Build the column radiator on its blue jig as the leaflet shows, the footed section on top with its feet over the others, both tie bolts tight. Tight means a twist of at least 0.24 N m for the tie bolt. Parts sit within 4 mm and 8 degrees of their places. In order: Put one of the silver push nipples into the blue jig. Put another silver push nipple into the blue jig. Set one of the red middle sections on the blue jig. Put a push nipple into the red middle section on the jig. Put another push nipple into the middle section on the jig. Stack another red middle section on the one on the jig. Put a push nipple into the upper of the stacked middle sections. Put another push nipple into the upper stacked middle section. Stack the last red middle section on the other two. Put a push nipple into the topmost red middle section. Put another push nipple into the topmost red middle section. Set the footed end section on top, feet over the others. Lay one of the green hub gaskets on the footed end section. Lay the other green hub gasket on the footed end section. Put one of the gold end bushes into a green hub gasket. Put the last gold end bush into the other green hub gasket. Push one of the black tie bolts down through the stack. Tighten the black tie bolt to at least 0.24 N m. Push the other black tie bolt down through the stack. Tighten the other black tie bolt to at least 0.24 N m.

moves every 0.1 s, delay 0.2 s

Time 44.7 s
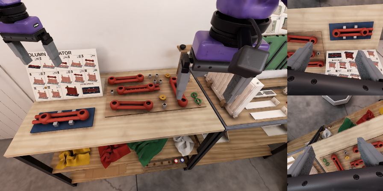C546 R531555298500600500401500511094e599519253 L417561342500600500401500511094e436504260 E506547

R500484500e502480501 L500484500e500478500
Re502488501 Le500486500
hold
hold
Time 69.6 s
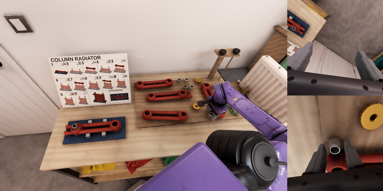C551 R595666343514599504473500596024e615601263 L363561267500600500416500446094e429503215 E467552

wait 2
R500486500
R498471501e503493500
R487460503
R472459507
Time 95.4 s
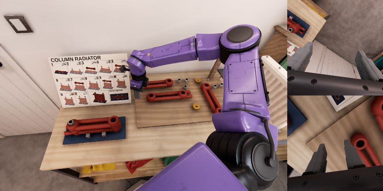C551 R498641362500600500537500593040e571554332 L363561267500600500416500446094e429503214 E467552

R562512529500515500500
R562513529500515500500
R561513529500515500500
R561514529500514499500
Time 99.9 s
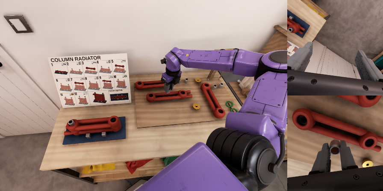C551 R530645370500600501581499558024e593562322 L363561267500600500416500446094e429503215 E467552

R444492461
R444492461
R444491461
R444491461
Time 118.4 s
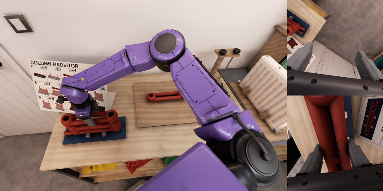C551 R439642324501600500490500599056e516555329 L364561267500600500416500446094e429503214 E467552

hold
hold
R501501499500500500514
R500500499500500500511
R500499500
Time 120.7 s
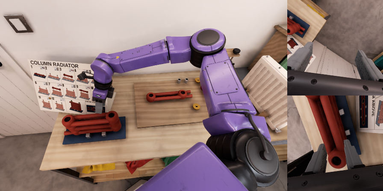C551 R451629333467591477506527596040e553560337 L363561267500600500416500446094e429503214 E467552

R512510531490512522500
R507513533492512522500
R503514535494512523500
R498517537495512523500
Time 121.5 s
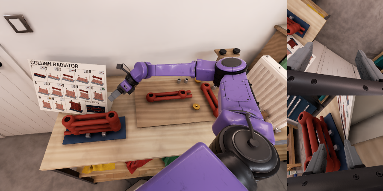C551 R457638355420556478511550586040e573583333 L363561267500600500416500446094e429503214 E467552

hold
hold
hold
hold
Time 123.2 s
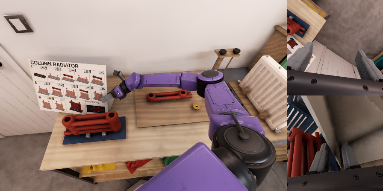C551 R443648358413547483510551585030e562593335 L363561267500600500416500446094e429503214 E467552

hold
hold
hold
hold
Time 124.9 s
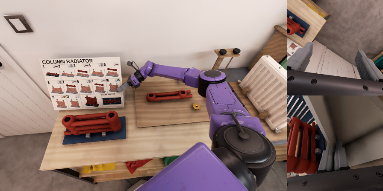C551 R465647376417547469497552586007e562592335 L363561267500600500416500446094e429503214 E467552

R519499516501497500500
R512499510
hold
R501499501500500500500
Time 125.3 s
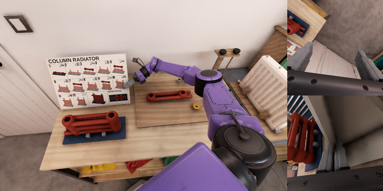C551 R472647382419547465493551586007e560592335 L363561267500600500416500446094e429503214 E467552

hold
hold
R500500500500500500533
hold
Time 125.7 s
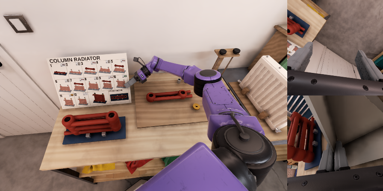C551 R472647382419547465493551586007e559592335 L363561267500600500416500446094e429503214 E467552

hold
hold
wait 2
R511493505
R524487510
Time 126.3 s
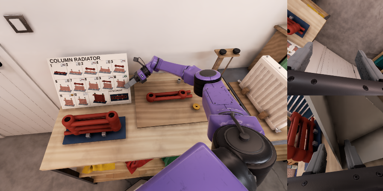C551 R472647382419547465493551586040e559592335 L363561267500600500416500446094e429503214 E467552

R540482514501498496500
R549484513502495492500
R554488510503491486500
R555493506504488482500
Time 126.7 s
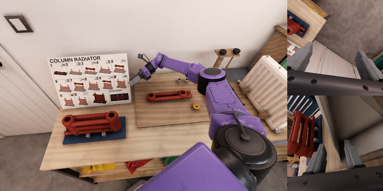C551 R483643386421550464493551586040e563589335 L363561267500600500416500446094e429503214 E467552

R555496504506486479500
R555498504508486479500
R556499506509486479500
R556500507510486479500
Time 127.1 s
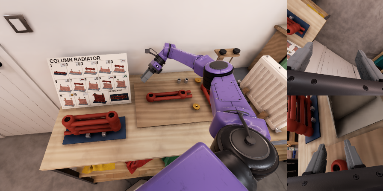C551 R502641388440568458492546588040e566581336 L363561267500600500416500446094e429503214 E467552

R555502510511486480500
R554505512512485481500
R552508514513485481500
R551511517514485482500
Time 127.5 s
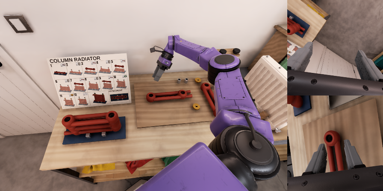C551 R521641391464584460487537592040e568576336 L363561267500600500416500446094e429503214 E467552

R549514520516486483500
R549518522516486484500
R547520525517486485500
R546521526518486486500
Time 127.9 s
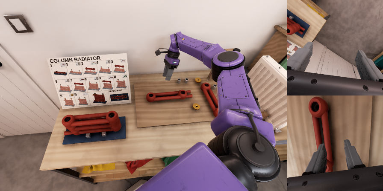C551 R538646398488595472477525594040e570573335 L363561267500600500416500446094e429503214 E467552

R545521527519486487500
R544520527519487488500
R537518523517488490500
R529514519514491493500
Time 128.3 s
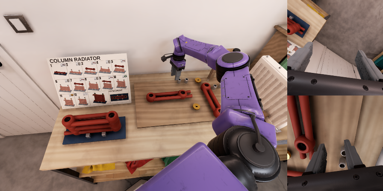C551 R554653406506600492465509593040e574574334 L363561267500600500416500446094e429503214 E467552

R517508511509494496500
hold
hold
hold
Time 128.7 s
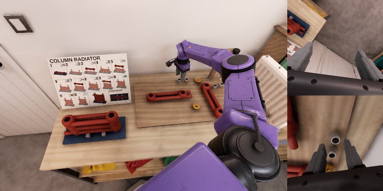C551 R561656411513599505457500590040e578575332 L363561267500600500416500446094e429503214 E467552

R500510500
R500520501
R500527501
R500525501
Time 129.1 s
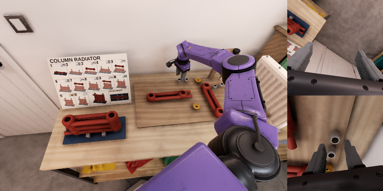C551 R561659411513599506457500590040e577576333 L363561267500600500416500446094e429503215 E467552

R499517500
hold
hold
R500500499501500500473
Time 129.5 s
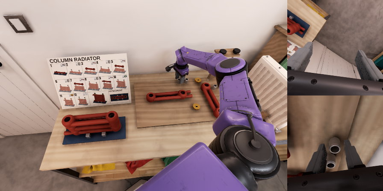C551 R561666411513599506457500590040e574579333 L363561267500600500416500446094e429503214 E467552

hold
hold
hold
hold
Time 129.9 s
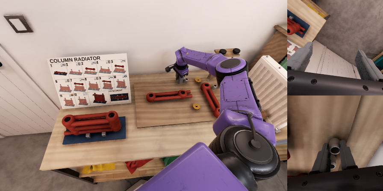C551 R561666411513599506457500590024e575579333 L363561267500600500416500446094e429503214 E467552

hold
R500488500500499500500
R498476498
R487467491500496500500
R473468482500493500500
R457473473500491500500
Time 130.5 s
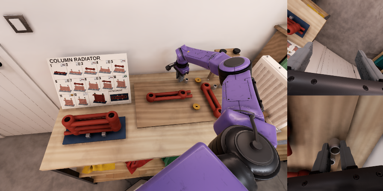C551 R560660411513599507456499590024e578575332 L363561267500600500416500446094e429503214 E467552

R447479468500491500500
R441483465499491500500
R439486464499490500500
R438486464499490500500
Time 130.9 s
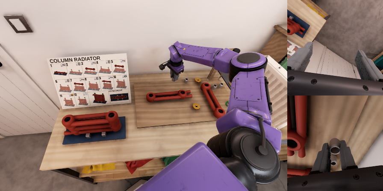C551 R544652401512599509447499585024e582570330 L363561267500600500416500446094e429503215 E467552

R438487463499489500500
R439487463499488500500
R439487463500488500500
R439487463500488500500
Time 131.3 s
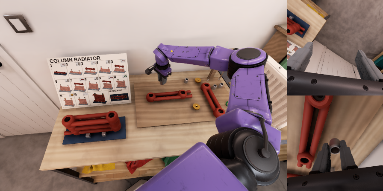C551 R523647389511599510436500577024e578567332 L363561267500600500416500446094e429503214 E467552

R439486463500488500500
R439486464499488501500e470493509
R439486464499489501500e466495509
R440487464499489500500
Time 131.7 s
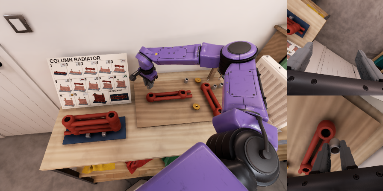C551 R502642376510599512426499567024e569563335 L363561267500600500416500446094e429503214 E467552

R439487464500489500500
R439487463500490500500
R439487463500490501500
R440487463500491501500
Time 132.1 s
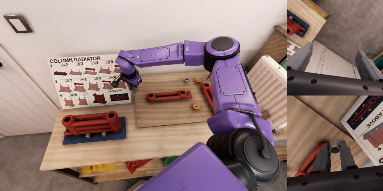C551 R481638364508599512418500557024e554561337 L363561267500600500416500446094e429503214 E467552

R440487464500491500500
R440486464500491500500
R440486464500491500500
R439486464500491501500
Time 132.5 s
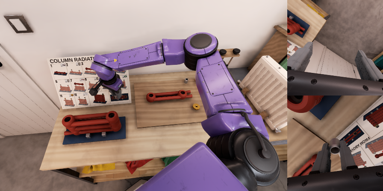C551 R460634352507599513412500548024e537559337 L363561267500600500416500446094e429503214 E467552

R440487463500491501500
R439487463500491501500
R440487464500492501500
R440486464500492501500
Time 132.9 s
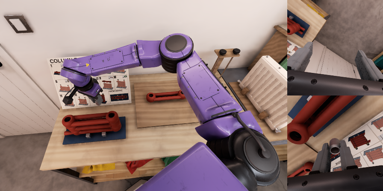C551 R439629339506599513407500538024e518558331 L364561267500600500416500446094e429503214 E467552

R441486465500491501500
R449488470500492501500
R460491476500493501500
R477494487
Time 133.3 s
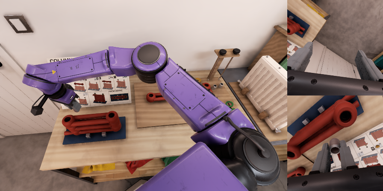C551 R418625327504599513404501528024e499559319 L364561267500600500416500446094e429503215 E467552

R490497495
hold
hold
hold
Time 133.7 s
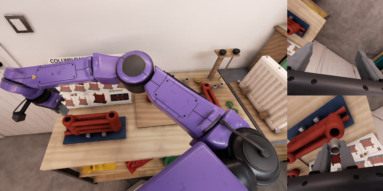C551 R412623324503599513403500525024e494560314 L364561267500600500416500446094e429503215 E467552

R499510497
R497520494
R498527494
R499526497501500500500
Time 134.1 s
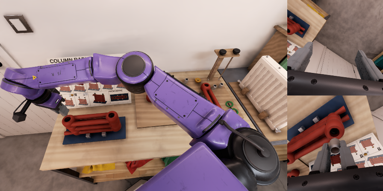C551 R412626323503599513403500525024e494561314 L363561267500600500416500446094e429503215 E467552

R500523500
R500519500
R500512500
R500506499500500500516
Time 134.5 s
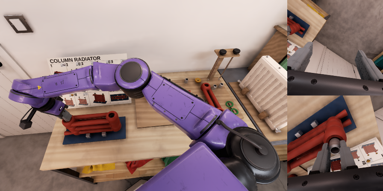C551 R412635322503599514403500525024e493565313 L363561267500600500416500446094e429503214 E467552

hold
hold
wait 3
R501489501
R503479502500502500500
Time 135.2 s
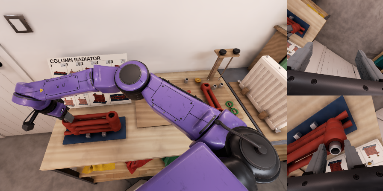C551 R412636322503599514403500525040e492566313 L363561267500600500416500446094e429503215 E467552

R515475509501505500500
R530481516501507500500e526485525
R546493526501508499500
R556502532501508499500
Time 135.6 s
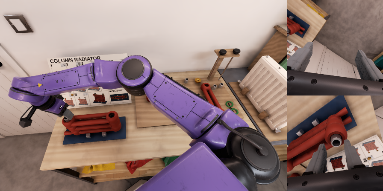C551 R416629325504599515404499529040e497562317 L364561267500600500416500446094e430503215 E467552

R561508535501509499500
R563510535501509499500
R563511535501510499500
R563512534501510499500
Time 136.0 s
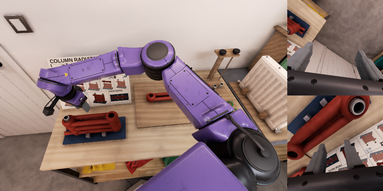C551 R435631335506599516408499539040e514559329 L363561267500600500416500446094e429503214 E467552

R563512535501510499500
R563512535500510498500
R563512536501511498500
R563512535501511498500e552506507
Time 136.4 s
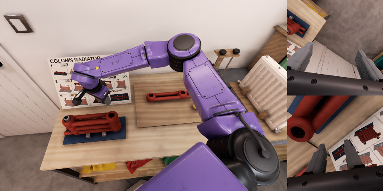C551 R457635347508598516413499549040e533559336 L363561267500600500416500446094e429503215 E467552

R563512535501511499500
R563511535501511499500
R562511535501511498500
R562511535501510498500
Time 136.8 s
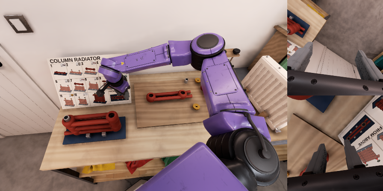C551 R478639359511598516420499560040e552561338 L363561267500600500416500446094e429503214 E467552

R562511534501510498500
R562512534501509499500
R561511534501509499500
R562511535501509499500
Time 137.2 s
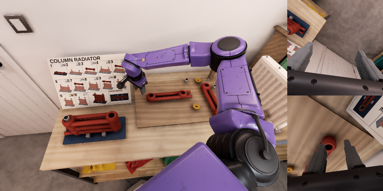C551 R500643371514598515428500569040e567562335 L363561267500600500416500446094e429503214 E467552

R562511535501509498500
R562511535501509498500
R561511534501509498500
R561511534501509499500e522511490
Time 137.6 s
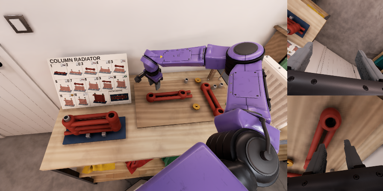C551 R521647383517597514436500576040e578565332 L363561267500600500416500446094e429503214 E467552

R561511534501508499500
R562511534501508499500
R562511535501508499500
R562511534501508499500
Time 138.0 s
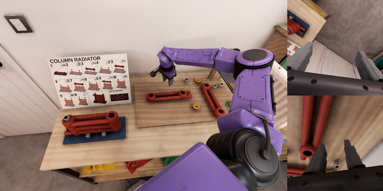C551 R542651395519597513444500583040e584568329 L363561267500600500416500446094e429503214 E467552

R561511534501508498500
R559510533501508498500
R551509529501507499500
R540507523501506499500
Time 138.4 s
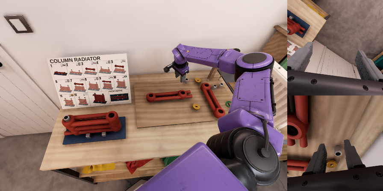C551 R564655406522597511452501588040e584571329 L363561267500600500416500446094e429503214 E467552

R523504514
hold
hold
R500499500
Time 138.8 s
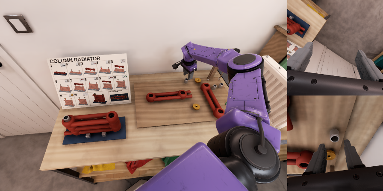C551 R575657412523597511457501590040e581573330 L363561267500600500416500446094e429503214 E467552

hold
R500501500
R500510500
R499519500
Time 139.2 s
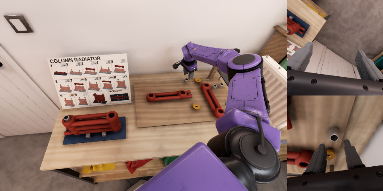C551 R575656413524597511457500590040e581573331 L363561267500600500416500446094e429503215 E467552

R499525500
R499525500
R500517499
hold
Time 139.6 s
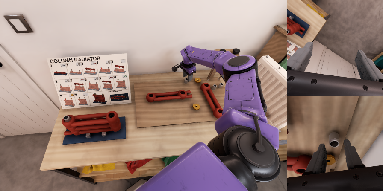C551 R575664412524597511457501590040e578576332 L363561267500600500416500446094e429503214 E467552

hold
R500500500501500500473
hold
hold
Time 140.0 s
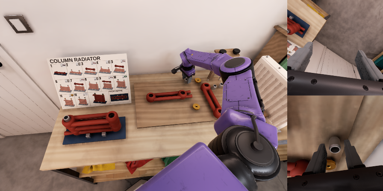C551 R574666412524597511457500590032e578577332 L363561267500600500416500446094e429503215 E467552

hold
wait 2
R501490500
R499480499
R492473492
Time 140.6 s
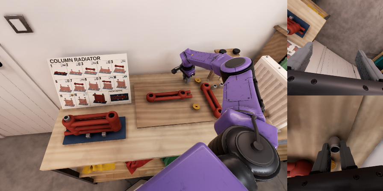C551 R574665412524596512457500590023e578577332 L363561267500600500416500446094e429503214 E467552

R481475482
R467477472
R456479465
R449480460e514491491
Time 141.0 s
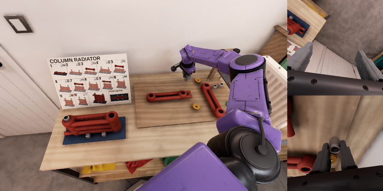C551 R569657408524596512457499590023e584571329 L363561267500600500416500446094e429503214 E467552

R446482458e509494494
R446483458
R446483458
R445483458
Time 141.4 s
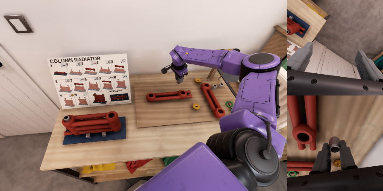C551 R551650394524596512457499590023e588569326 L363561267500600500416500446094e429503214 E467552

R445483458
R445484458
R445484458
R445484458
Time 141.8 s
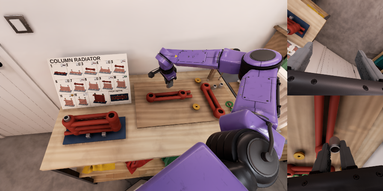C551 R533644380524596512457499590023e585565328 L363561267500600500416500446094e429503214 E467552

R445483458
R446483458e470491512
R446483458e466492512
R446483458
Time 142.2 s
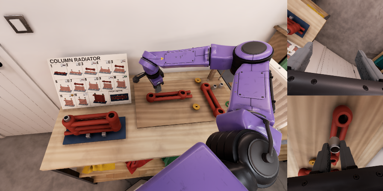C551 R514639366524596512457499590023e576561332 L363561267500600500416500446094e429503214 E467552

R446483459
R446483459
R445484459
R445484458
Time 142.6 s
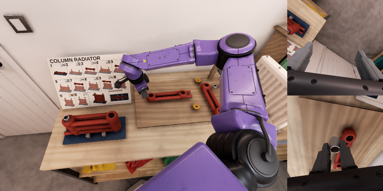C551 R495633352524596512457500590023e562558336 L363561267500600500416500446094e429503214 E467552

R446484458
R446483459
R448483460e450498496
R455486466e456499494
